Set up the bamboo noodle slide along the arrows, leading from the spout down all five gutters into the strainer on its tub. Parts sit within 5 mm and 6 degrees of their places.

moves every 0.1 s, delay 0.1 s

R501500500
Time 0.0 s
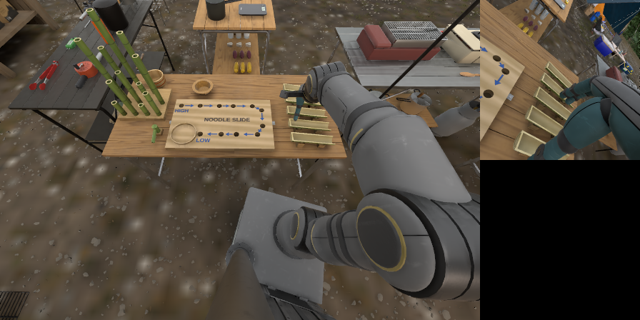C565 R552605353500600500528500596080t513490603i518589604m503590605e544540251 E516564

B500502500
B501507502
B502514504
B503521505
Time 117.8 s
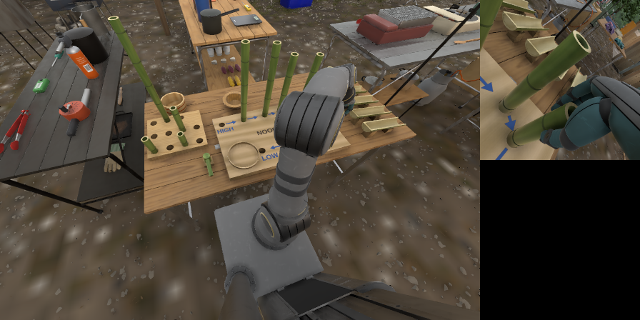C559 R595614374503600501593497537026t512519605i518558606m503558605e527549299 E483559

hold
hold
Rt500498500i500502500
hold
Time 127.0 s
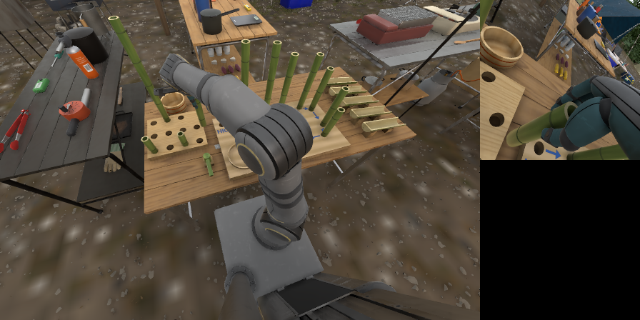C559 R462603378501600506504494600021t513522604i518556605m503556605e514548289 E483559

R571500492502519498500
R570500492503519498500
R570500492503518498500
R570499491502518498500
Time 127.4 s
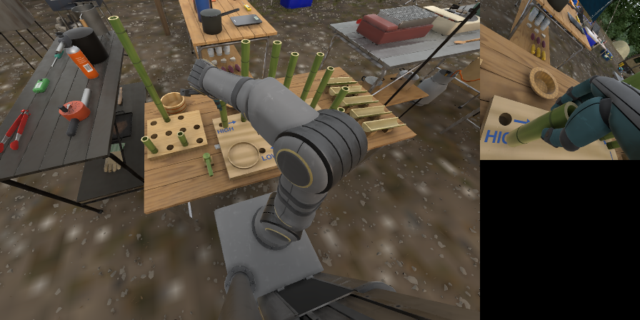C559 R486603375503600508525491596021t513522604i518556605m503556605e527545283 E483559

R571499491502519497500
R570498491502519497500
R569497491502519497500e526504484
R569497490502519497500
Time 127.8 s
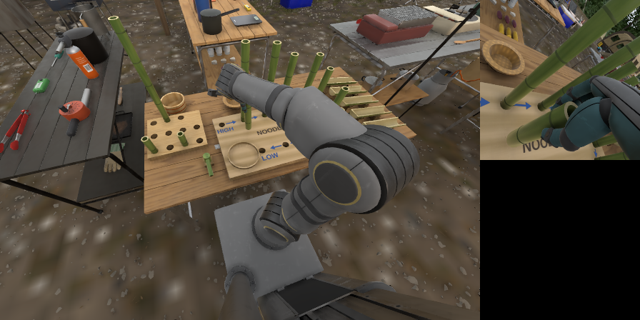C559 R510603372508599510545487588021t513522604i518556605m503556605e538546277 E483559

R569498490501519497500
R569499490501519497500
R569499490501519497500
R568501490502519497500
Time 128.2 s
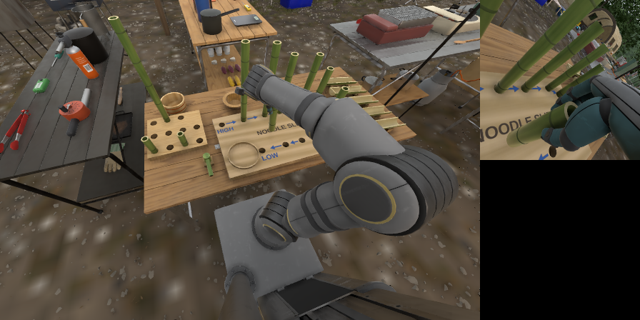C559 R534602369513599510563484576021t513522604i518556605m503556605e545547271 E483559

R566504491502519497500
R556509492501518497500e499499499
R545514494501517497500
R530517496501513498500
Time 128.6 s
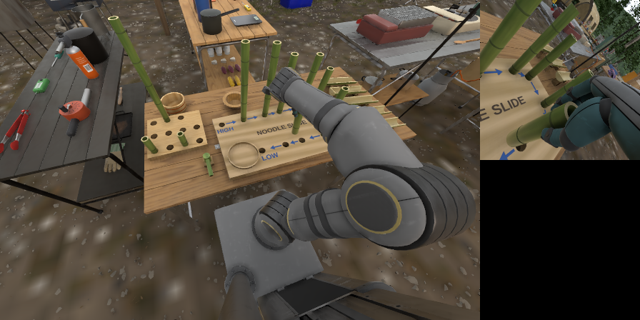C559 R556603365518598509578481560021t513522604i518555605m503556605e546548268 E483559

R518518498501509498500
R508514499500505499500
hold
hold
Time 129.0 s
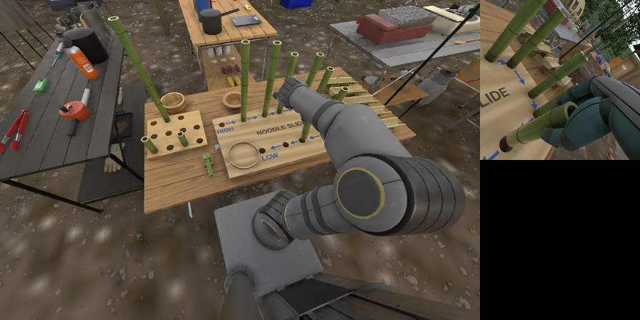C559 R564609364521598507584479550021t513522604i518555605m503556605e543547271 E483559

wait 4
R499500501
hold
hold
R499504501500500499500
R499508501500500498500
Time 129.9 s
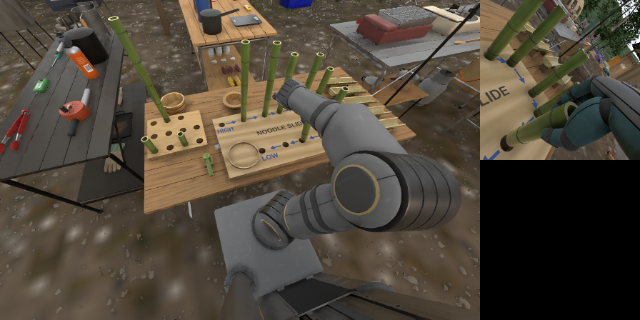C559 R564610364521598507584478549021t513522604i518555605m503556605e543547271 E483559

R499510501
R500508500500500500500
R501504501499500504500t503516496
R501502501498500508500
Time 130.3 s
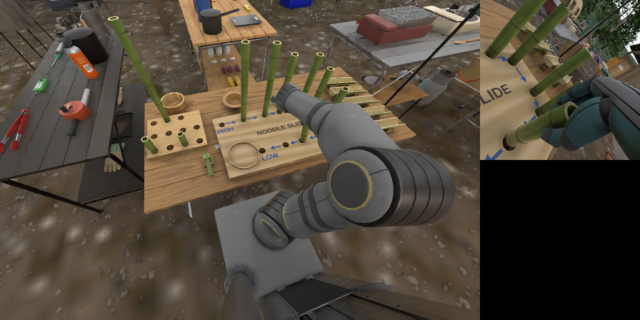C559 R564612364522597507584477549021t513522604i518555605m503556605e542546272 E483559

R501502501498500508500
R502503501
R506502502498500506500
R511502504497500508500
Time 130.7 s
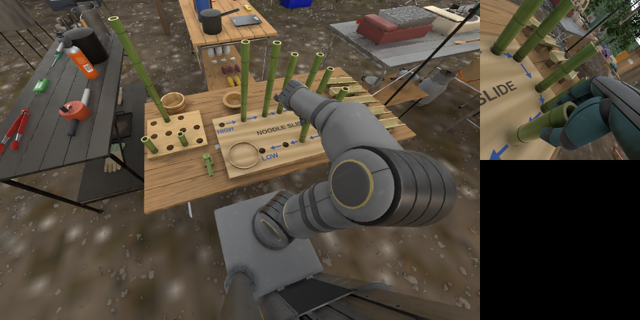C559 R564613364515599505586485549021t514522604i518556605m503555605e542547272 E483559

R514502505496500510500
R514504505497500510500
R510507504498500507500
R506511502
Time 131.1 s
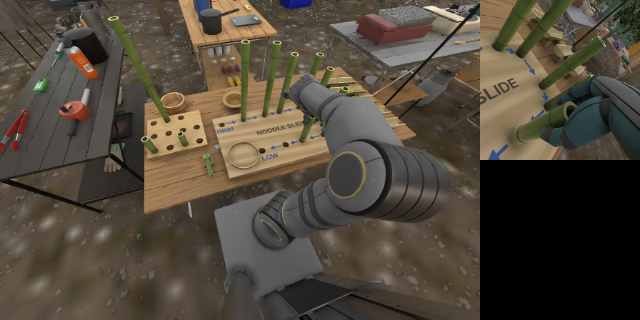C559 R568615365505600501587495550021t514522604i518556605m503555605e541546274 E483559

R502511501
R500509501
R500505500
hold
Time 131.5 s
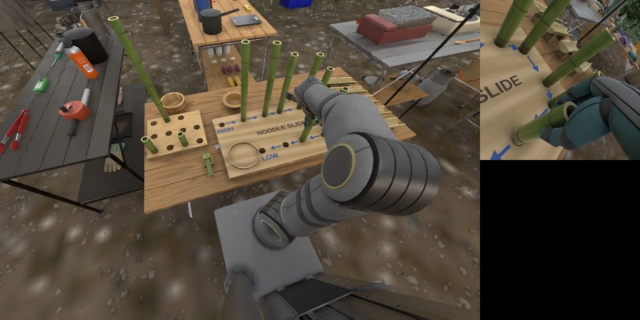C559 R569618366501600501587498550021t514522604i518556605m503555605e540546276 E483559

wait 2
R500501501t500512497i499492498m500496498
Rt500504499i500497499m500499499
Rt500499500i500501500m500501500
Rt500499500i500501500m500501500
Rt500498500i500502500m500502500
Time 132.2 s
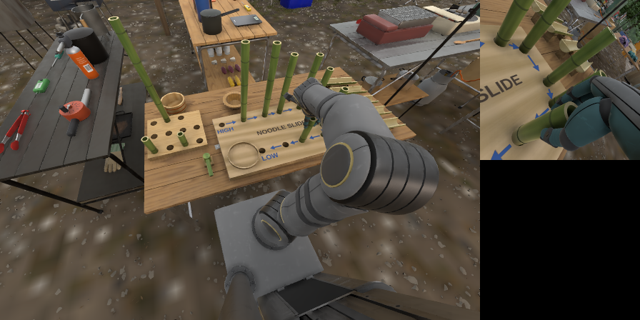C559 R569618366502600501587498550023t513520605i518557605m503557605e540546276 E483559

Rt500498500i500502500m500503500
Rt500494500i500506500m500506500
Rt500493500i500507500m500507500
Rt500495500
hold
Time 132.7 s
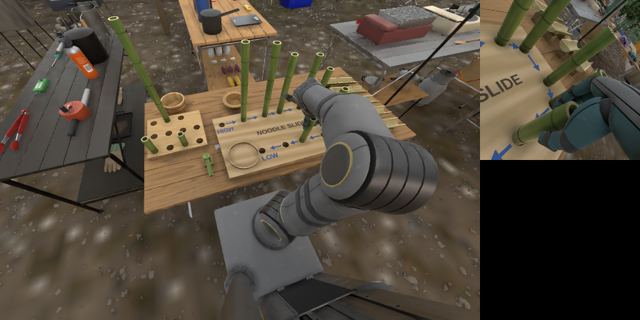C559 R569619366502600501587498550034t513516605i518562605m503562605e540546277 E483559

hold
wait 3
R500491500
R500482501
R500471501500499500500
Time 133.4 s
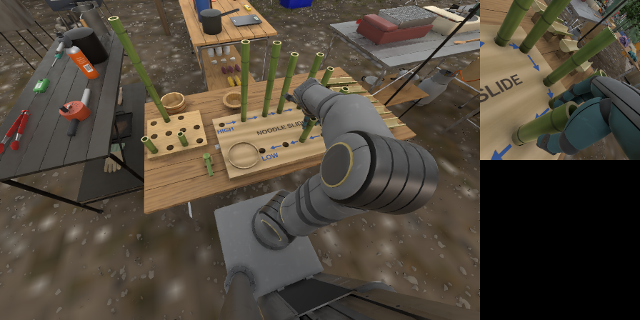C559 R569618366502600501587498550039t513513605i518565605m503565605e540546276 E483559

R498467502500498500500t500504500i500497500m500498500e512503490
R494469505500495500500t500503500i500499500m500500501
R489476509500492499500t500508499i500496500m500498500
R481487514501489499500t499502500m500497500
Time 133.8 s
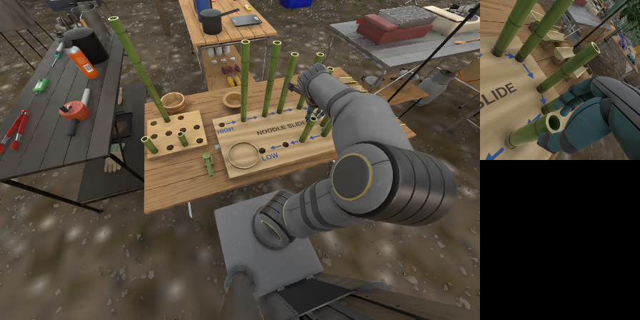C559 R568608366502600501586498552036t513516605i518564605m503564605e543547273 E483559

R472497518501486499500t500505499i500496499m500498499
R463507522501484499500t500499500i500499500m500498500
R456514525501484499500t500503500i500498500
R456518524501485499500t500508499i500495500m500497500
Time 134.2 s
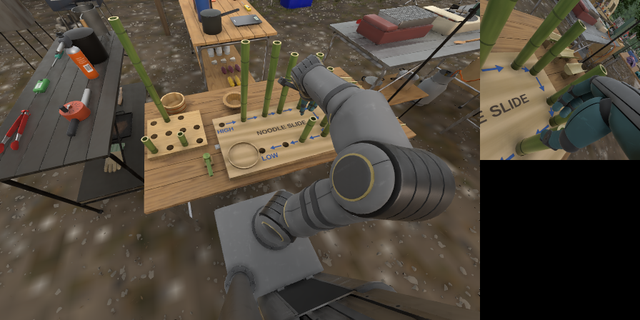C559 R562605371502600502578497562029t513520604i518560605m503562605e543546275 E483559

R459518522501487500500t500501500i500499500m500499500
R468516517501489500500t500496500i500502500
R476512513501492500500t500494501
R486507508
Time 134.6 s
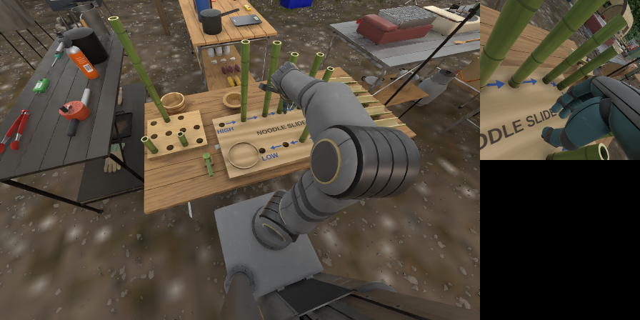C559 R546611379503600503566495575025t513522604i518559605m503560605e536545280 E483559

R493503504500498500500
hold
hold
hold
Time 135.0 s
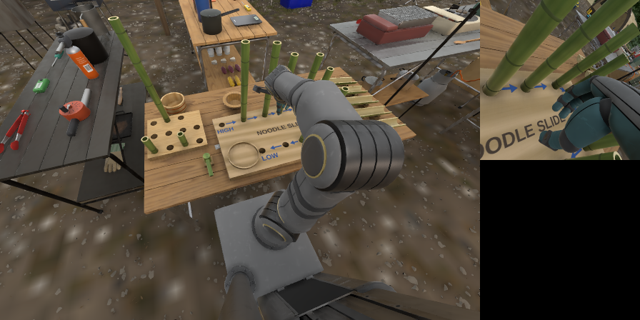C559 R542613381503600504562495578030t513518605i518561605m503560605e534545282 E483559

B500501500
B500508500
B500521500
B500536500
B500548501
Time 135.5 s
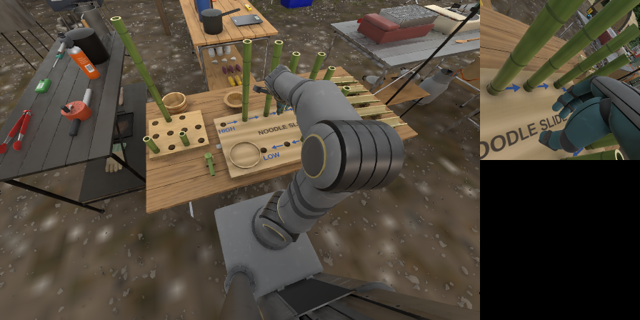C559 R543610374503600504563495578030t513518605i518561605m503560605e534542275 E483559

B500556501
B500559501
B500557500
B500551500
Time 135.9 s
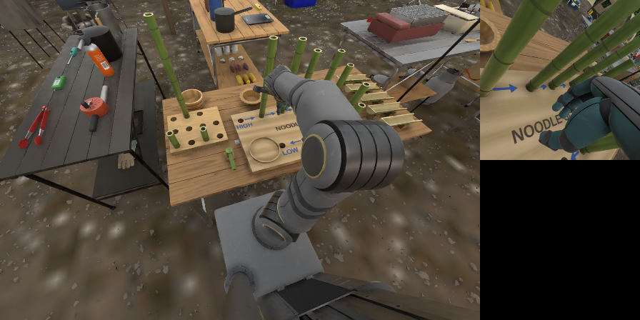C559 R536612375503600504563495578030t513518605i518561605m503560605e528545276 E483559

B500542500
R502500501 B500529500
B500514500
hold
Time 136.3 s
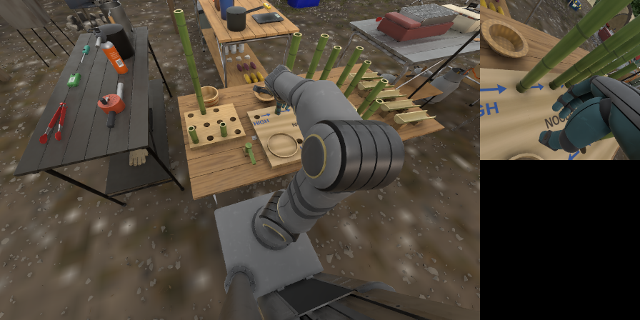C559 R545611378504600504562495578030t513518605i518561605m503560605e537543280 E483559

hold
hold
hold
hold
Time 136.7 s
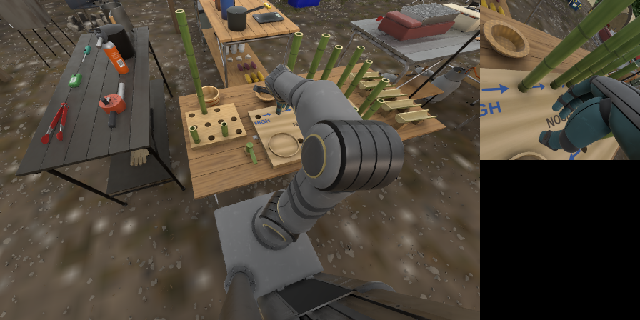C559 R543609377503600504563495578030t513518605i518561605m503560605e533541278 E483559

hold
R492501505500497500500
R482501511500493500500
R468502519501488499500
R458503525501484499500
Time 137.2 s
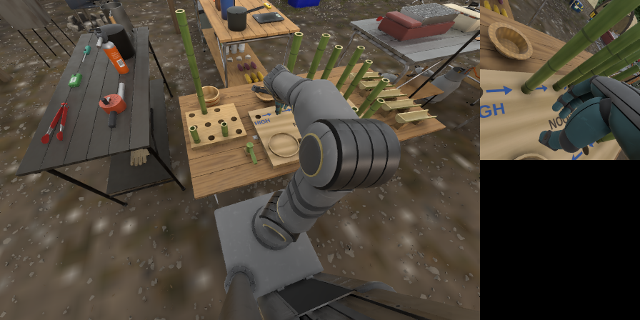C559 R541609378503600504562495579030t513518605i518561605m503560605e532541279 E483559

R449504530502481499500
R444504533502479499500
R441504534502478500500
R440504535502477500500
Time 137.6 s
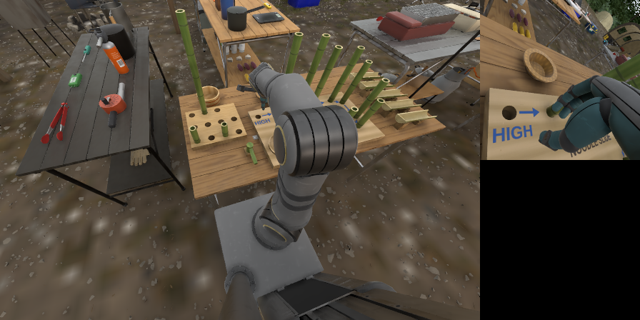C559 R524610387504600506543493590030t513518605i518561605m503560605e523542285 E483559

R440504535502477500500
R440504535503477500500
R440505535503477500500
R440505535502477501500
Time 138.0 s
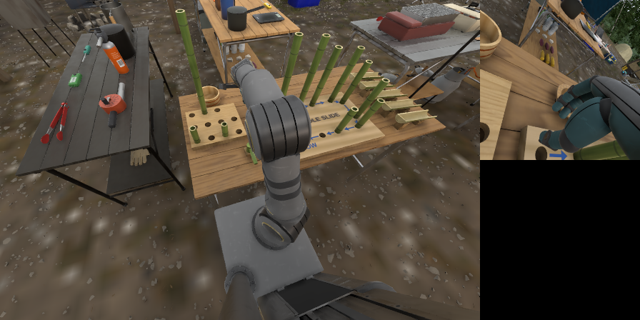C559 R507611398503600508521491597030t513518605i518561605m503560605e514546294 E483559

R440506535502476501500
R441507535502476501500
R443509534503476501500
R446511533503476501500
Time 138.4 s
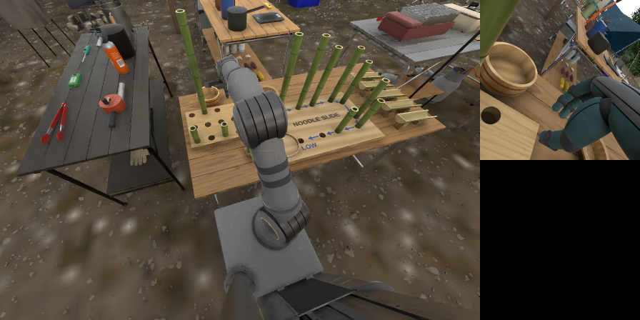C559 R483614411500599511490489599030t513518605i518561605m503560605e509553306 E483559

R455515528503478501500
R466518522502481502500
R479520514501486502500
R489519508501491501500
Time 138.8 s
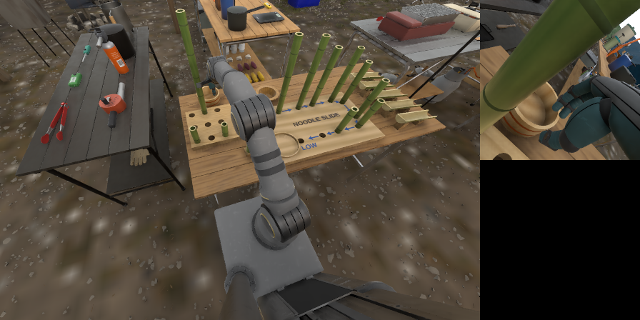C559 R467619421496599513465486593030t513518605i518561605m503560605e508564319 E483559

R495513503501495501500
R498507501
hold
hold
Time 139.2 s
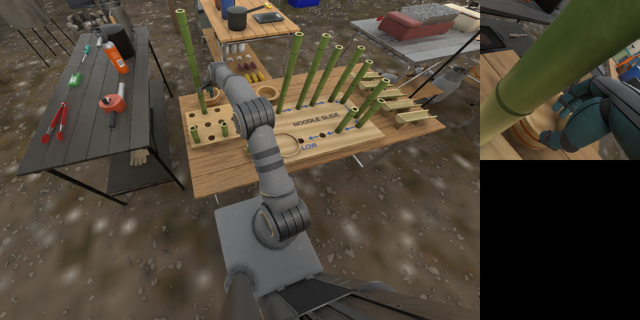C559 R463624423494599513458485589030t513518605i518561605m503560605e509568322 E483559

hold
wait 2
R502499500
R502499499
hold
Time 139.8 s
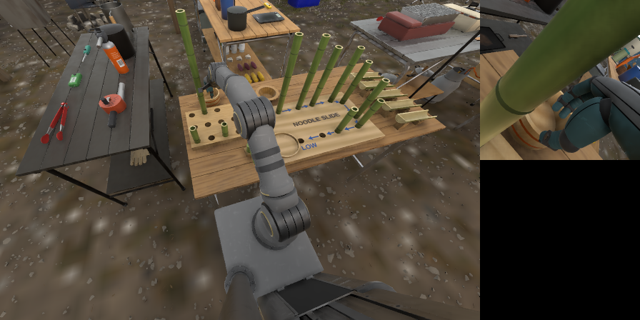C559 R464624423494599514458485589030t513518605i518561605m503560605e509568322 E483559

hold
hold
R500509500
R500519500
R500528500
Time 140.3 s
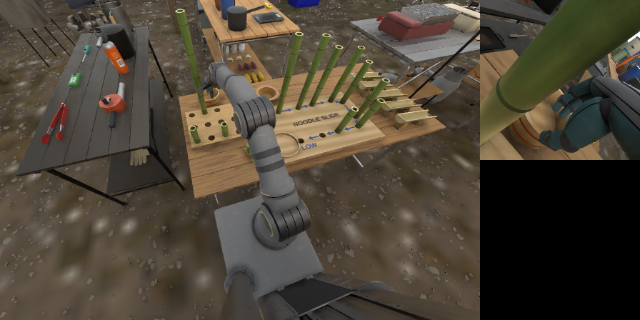C559 R464624423494599514458485589030t513518605i518561605m503560605e509568322 E483559

R501531500
R501528500
R500521500
R500512500
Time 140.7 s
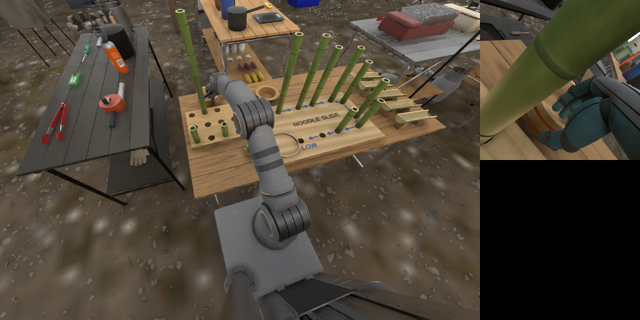C559 R464633423494599513458485589030t513518605i518561605m503560605e509570324 E483559

hold
Rt500499500
Rt500502500i500498500m500498500
Rt500504500i500496500m500496500
